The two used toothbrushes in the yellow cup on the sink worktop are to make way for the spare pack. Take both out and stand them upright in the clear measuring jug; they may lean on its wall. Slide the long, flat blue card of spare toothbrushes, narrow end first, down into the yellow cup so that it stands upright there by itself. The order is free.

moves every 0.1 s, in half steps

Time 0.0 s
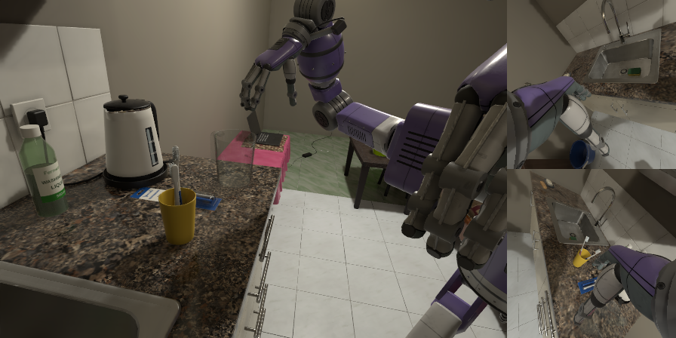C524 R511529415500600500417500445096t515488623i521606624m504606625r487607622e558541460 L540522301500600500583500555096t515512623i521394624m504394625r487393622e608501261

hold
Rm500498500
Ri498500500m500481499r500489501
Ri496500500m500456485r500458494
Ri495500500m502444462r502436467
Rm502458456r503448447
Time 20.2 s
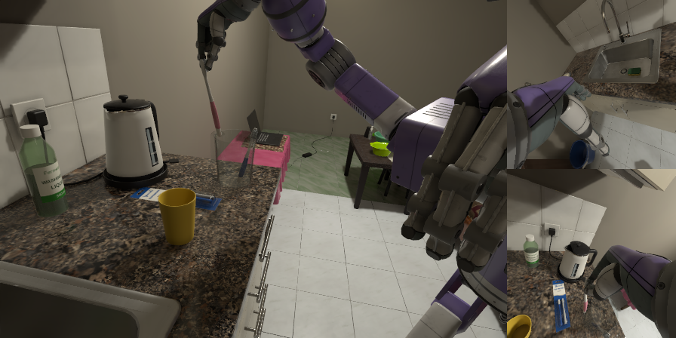C524 R474509416480598491434494575000t515536624i516556625m507544563r490542556e546509440 L540522301500600500583500555096t515512623i521394624m504394625r487393622e608501261

R518502604490538502500e533502533
R515502599492536502500e531502528
R513502584493532503500e527498520
R510502564495526503500e522494514
R508500540498516501500e517492508
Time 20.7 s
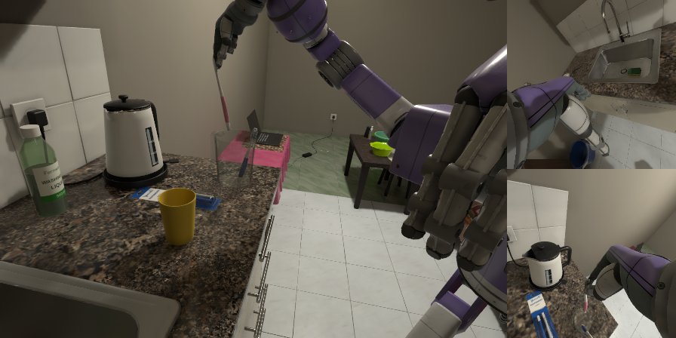C524 R477510441474596489461500592000t515536624i516556625m507544563r490542556e554510447 L540522301500600500583500555096t515512623i521394624m504394625r487393622e608501261

R504500518500508500500e508494503
R501500506
hold
hold
R499512498e504502505
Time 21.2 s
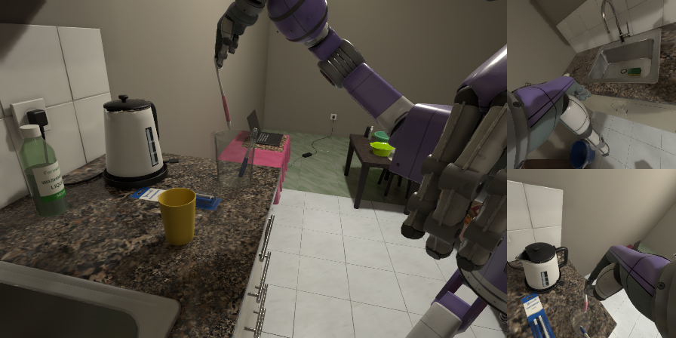C524 R478510442474596490463500593000t515536624i516556625m507544563r490542556e555509448 L540522301500600500583500555096t515512623i521394624m504394625r487393622e608501261

R499528498e510510513
R500550500e512524521
R501568502e513536527
R501584502e517542532
R500592500503498501500e521536530
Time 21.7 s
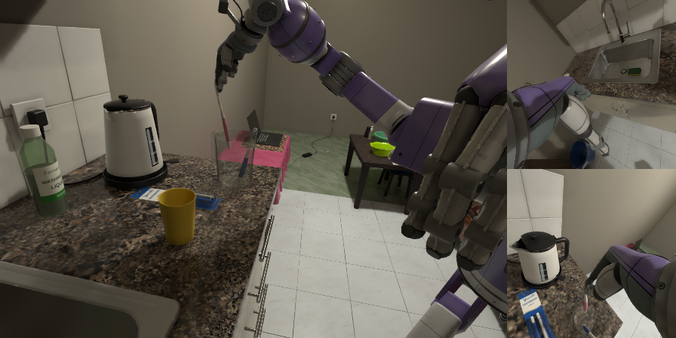C524 R477527442474596490463499593000t515536624i516556625m507544563r490542556e558516454 L540522301500600500583500555096t515512623i521394624m504394625r487393622e608501261

R499596498e527522525
R501594497e529510520
R503578501e519508513
R501562502t502510497i502491497m500501500r500501500
R501542502t501503499i501497499m500501500r500501500
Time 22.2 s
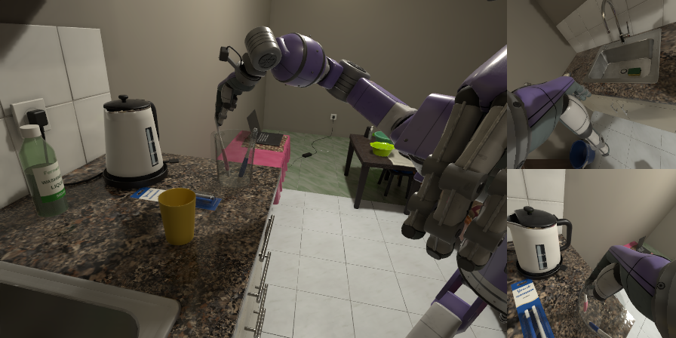C524 R477548442473596491462498593000t515536624i516556625m507545563r490543556e564521459 L540522301500600500583500555096t515512623i521394624m504394625r487393622e608501261

R500522500t500499500i500501500m500499500r500499500
R500508500i499501500m500499500r500499500
Rt499498500i499502500
Rt500498500
Rt500494500i499507500m500500502r500500502
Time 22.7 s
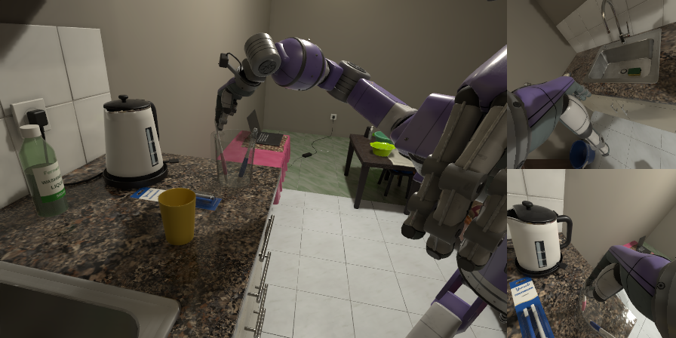C524 R478550442474596491462498593003t515533624i516558625m507544563r490542556e564521459 L540522301500600500583500555096t515512623i521394624m504394625r487393622e608501261

Rt500490500i499511500r500499505
Rt500492500m500499506r500498507
Ri500506500r500498506
Rm500498505r500499505
Rm500499504
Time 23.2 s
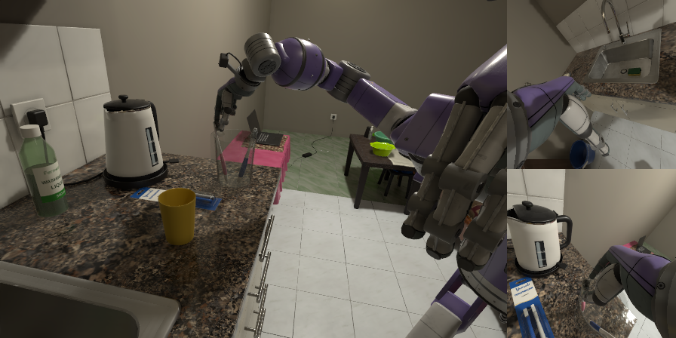C524 R478550442474596491462498593017t515524624i515569625m507543569r490540564e564521459 L540522301500600500583500555096t515512623i521394624m504394625r487393622e608501261

R501490502m500500502r500500502
R503476501m500500502
R504462498501502497500m500501502
R501456493501504497500t500497500i500503500e488474484
R489472481501510493500t500492500i500508500e475458470
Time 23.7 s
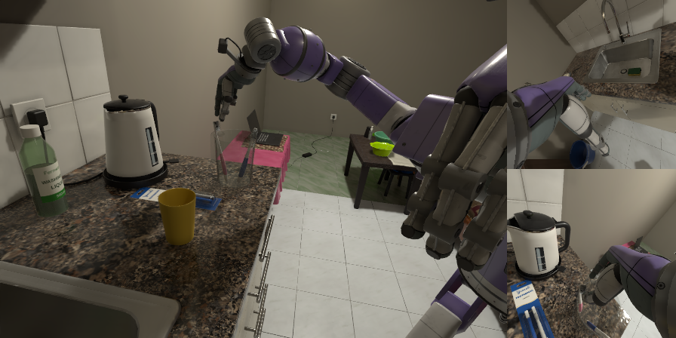C524 R478542441475597492465498594019t515523624i515571626m507543573r490540566e563519457 L540522301500600500583500555096t515512623i521394624m504394625r487393622e608501261

R476494467501516488500t500486500i500513500m499501501e458450453
R462522456500522485500i500511500e446446437
R457540450499524483500i500507500e441440420
R452550445501524482500m500500501e433450403
R450556439502526481500e418472390
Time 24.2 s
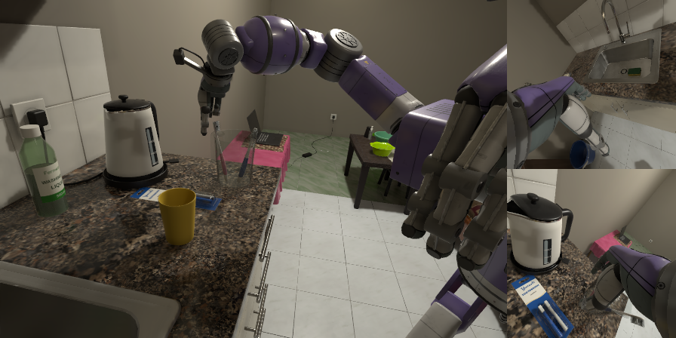C524 R468550429489599497485502599039t515510624i515584626m506543574r490540566e548504439 L540522301500600500583500555096t515512623i521394624m504394625r487393622e608501261

R448564440501528479500e411502385
R451574448501530478500
R460582457501530478500
R474584472501528479500
R485576487501524482500
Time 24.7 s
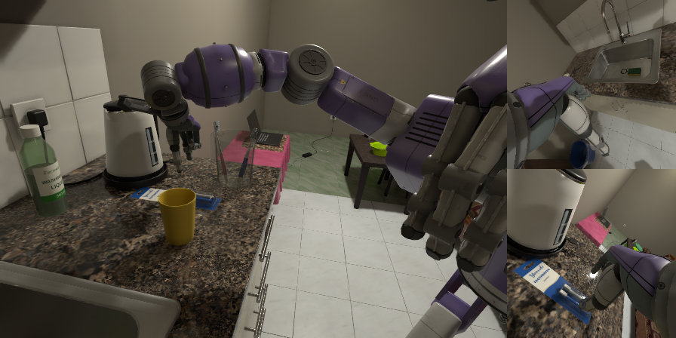C524 R458570417509600498513501599039t515510624i515584626m506543574r490540566e526513409 L540522301500600500583500555096t515512623i521394624m504394625r487393622e608501261

R494558496500518487500
R498536501501510493500
R501516502
R500504500500502500500
hold
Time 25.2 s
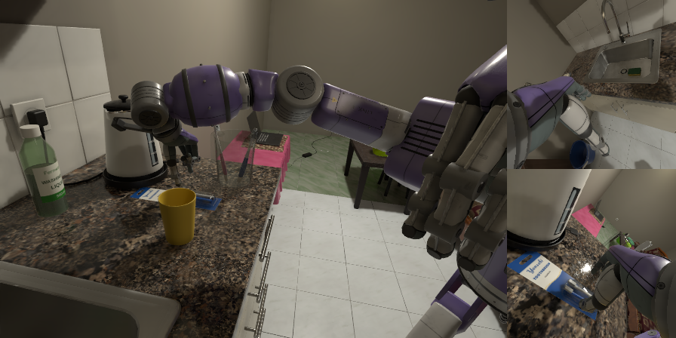C524 R458577417514599497520500598039t515510624i515584626m506543574r490540566e521522402 L540522301500600500583500555096t515512623i521394624m504394625r487393622e608501261

hold
R501506502
R501514502
R501526502
R500536500
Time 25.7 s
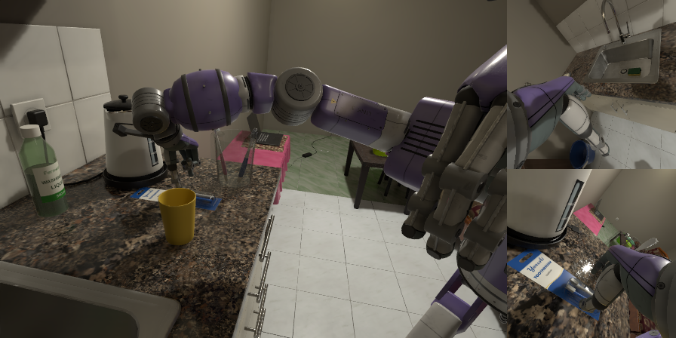C524 R458580417514599497520500598039t515510624i515584626m506543574r490540566e521523403 L540522301500600500583500555096t515512623i521394624m504394625r487393622e608501261

R500540500
R501538502t501504500i500498500
R501532502t501506500i500496500
R500526500t500506500i500496500
R500518500i500495500
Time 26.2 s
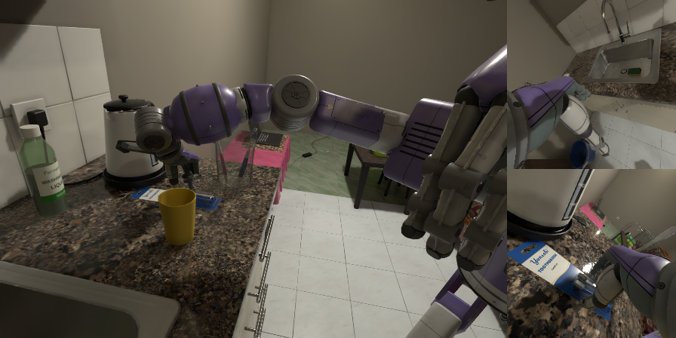C524 R458589417514599497520500598032t515515624i515580626m506543574r490540566e520527404 L540522301500600500583500555096t515512623i521394624m504394625r487393622e608501261

R500512500t500503500i500495500
Rt500503500i500495500
Rt500503500i500495500
R500500500t500504500i500494500
Rt500504500i500494500
Rt500502500i500496499
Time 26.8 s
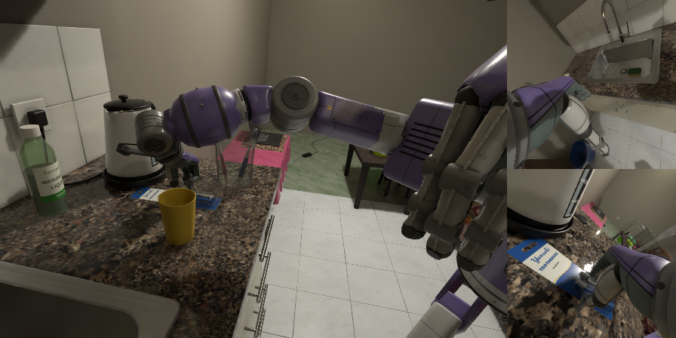C524 R458590417514599497520500598025t515518624i515573626m506543574r490540566e520528404 L540522301500600500583500555096t515512623i521394624m504394625r487393622e608501261

Rt501510499i501489498m500500498r500501499
Rt501518496i502483495m500500497r500500497
Rt501521495i502481495m500500497
Rt501521495i502480495m500500497r500500497
R502500495m500500497r500500497
R505498491m500500497
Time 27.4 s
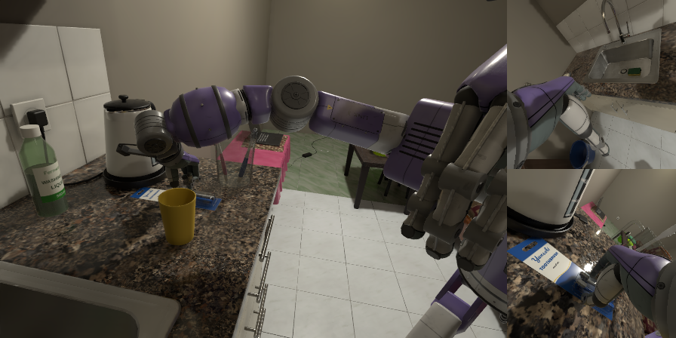C524 R459591416514599497520500598022t515520624i515572625m506543569r490540561e520527404 L540522301500600500583500555096t515512623i521394624m504394625r487393622e608501261

R508492485i503479495m500500497r500500497
R509484482
R509468482501498502500m500500497r500501497
R506452484500494504500
R507434486499486507500m500500497r500501498
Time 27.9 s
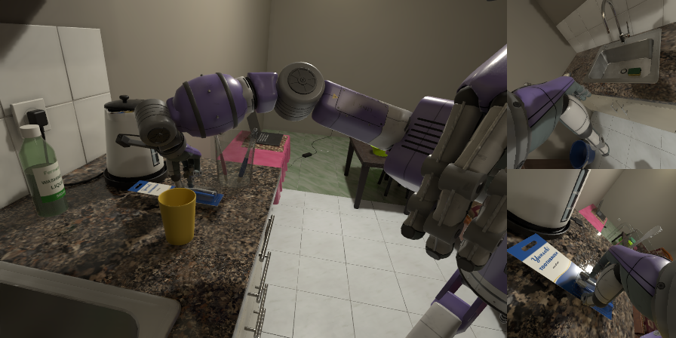C524 R460582412511599498517500599022t515520624i516572626m506543565r490541557e522521405 L540522301500600500583500555096t515512623i521394624m504394625r487393622e608501261

R507424486499476512500
R507418481499466518500
R508422479499460521500m500501499r500502499
R507424477498458523500
R508426474497458526500
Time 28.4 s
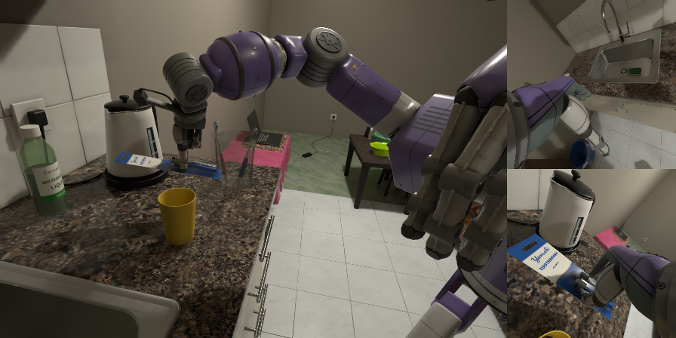C524 R462561407493600497482501598023t515520624i516572626m506544563r490543556e534505418 L540522301500600500583500555096t515512623i521394624m504394625r487393622e608501261

R509436476495462527500e552468555
R508446474489464529500
R509454472484466532500
R511464471480468533500
R508468470478470534500
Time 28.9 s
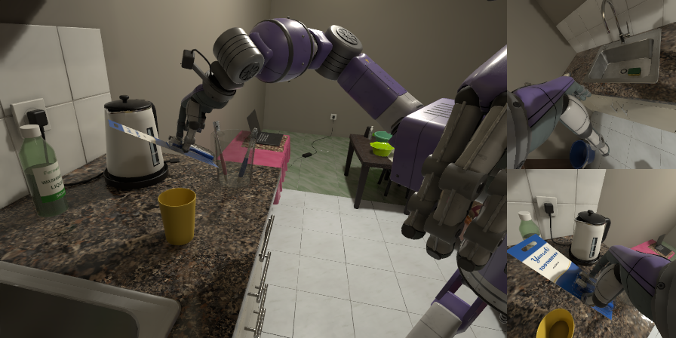C524 R463548398468592479451503587023t515520624i516572626m506544563r490543556e546502435 L540522301500600500583500555096t515512623i521394624m504394625r487393622e608501261

R508472470478470534500
R508474470478470534500
R507478472478472534500
R508486479477478531500
R507494481474482530500e507594543
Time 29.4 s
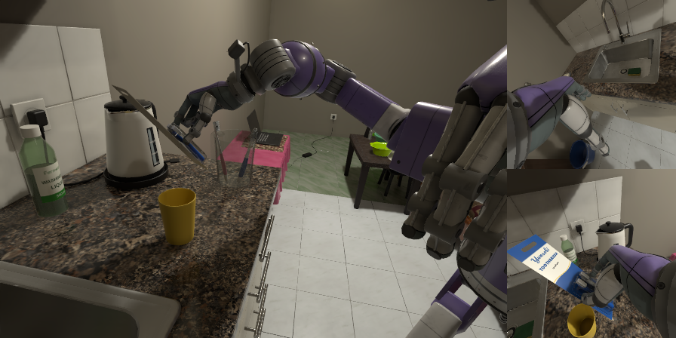C524 R465542390451572452431501572023t515520624i516572626m506544563r490543556e552520452 L540522301500600500583500555096t515512623i521394624m504394625r487393622e608501261

R504502480471486529500e520558533
R502506481470490530500
R504510485469492528500
R505514487465490529500
R505518487465490529500
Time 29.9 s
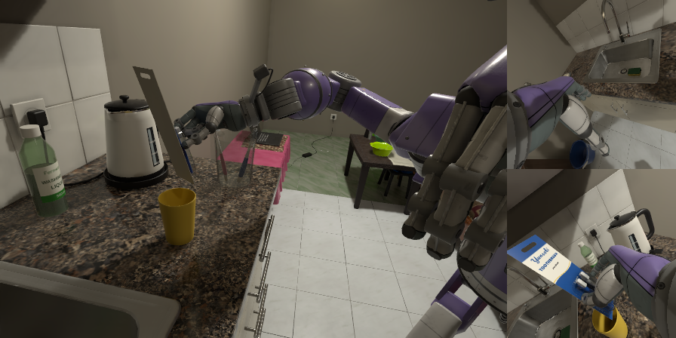C524 R465543385441539429424501564023t515520624i516572626m506544563r490543556e560528459 L540522301500600500583500555096t515512623i521394624m504394625r487393622e608501261

R504518485467490529500
R503516488472492524500e506540513
R501512493479494516500t503520496m500501499e500550509
R501506493487496510500e495546504
R500502496494498505500
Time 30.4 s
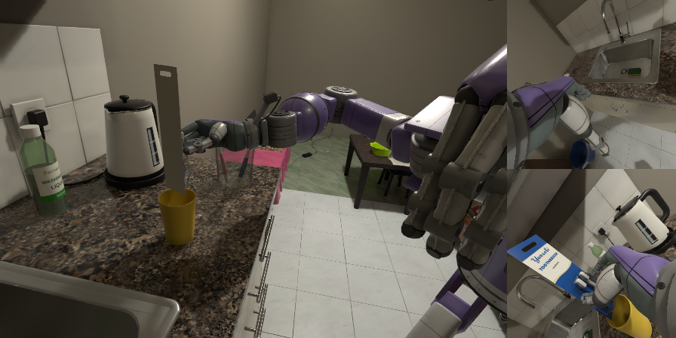C524 R466545382441515421420500560023t515520624i516572626m506545562r490543556e561537461 L540522301500600500583500555096t515512623i521394624m504394625r487393622e608501261

hold
hold
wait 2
R500502500
R500504500
R500508500500502500500
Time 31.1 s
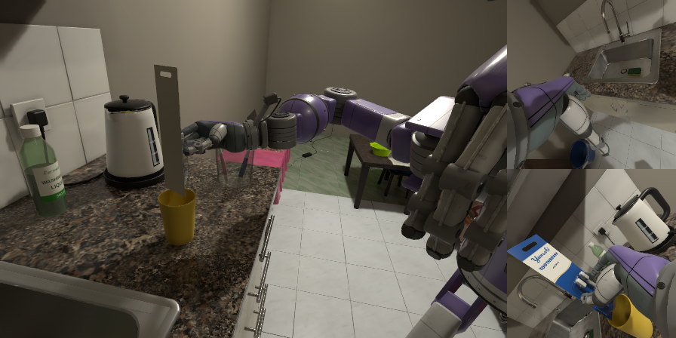C524 R466545381441514420420500559023t516520624i516571626m506545562r490543556e561538461 L540522301500600500583500555096t515512623i521394624m504394625r487393622e608501261

R502512499
R502518499502502499500
R500524500
R498530501
R499532503
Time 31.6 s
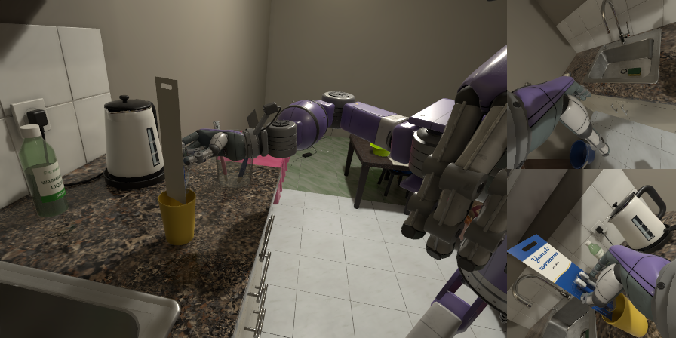C524 R466550381440515421420500560023t516520624i516571626m506545562r490543556e560542461 L540522301500600500583500555096t515512623i521394624m504394625r487393622e608501261

R501534502
R502534499
R502528499
R500522500
R500514500
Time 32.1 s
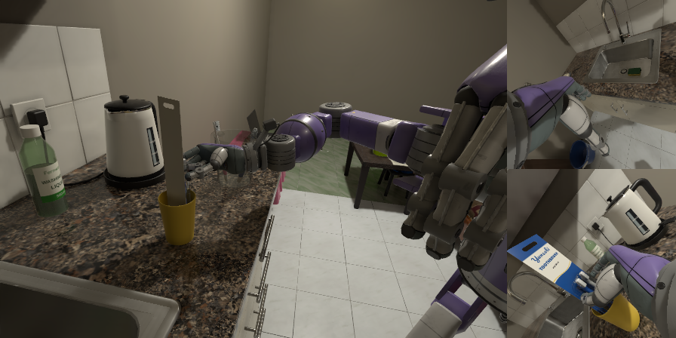C524 R466558382440515421420500561023t516520624i516571626m506545562r490543556e561549462 L540522301500600500583500555096t515512623i521394624m504394625r487393622e608501261

R500508500
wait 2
R500500500
hold
Rt501515497i502485496
Rt500505499i500495499
Rt500499500i500501500
Rt500499500i500501500
Rt500498500i500501500
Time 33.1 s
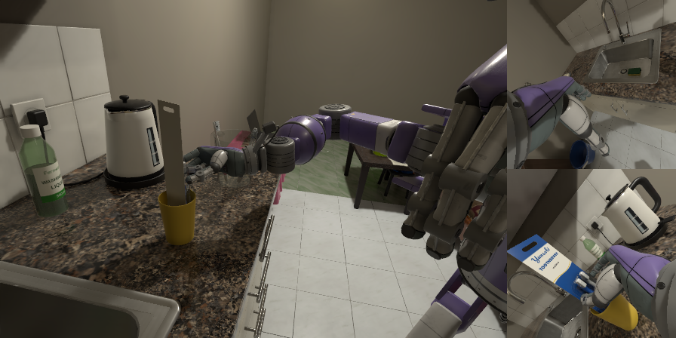C524 R466559382440515421420500561027t515517624i515574626m506545562r490543556e561550461 L540522301500600500583500555096t515512623i521394624m504394625r487393622e608501261

Rt500498500i500502500
Rt500495500i500506500m500499502r500499502
Rt500495500i500507500m500499505r500499505
Rt500497500i500505500m500499506r500497507
Rm500500506r500498507
Rt500498500i500502500m500500506r500499505e502512499
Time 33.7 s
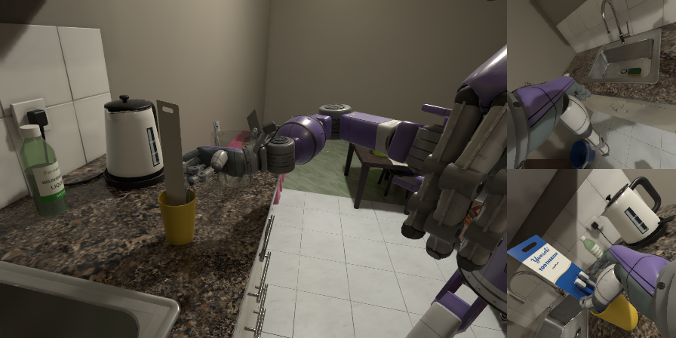C524 R466559382440515421420500561034t515513624i515581626m506544568r490540563e561550461 L540522301500600500583500555096t515512623i521394624m504394625r487393622e608501261

R505496506t500493500i500507500m500500505r500500503
R512492516t500488500i500512500m500499504
R522482529r500500501
R530470541
R538454553
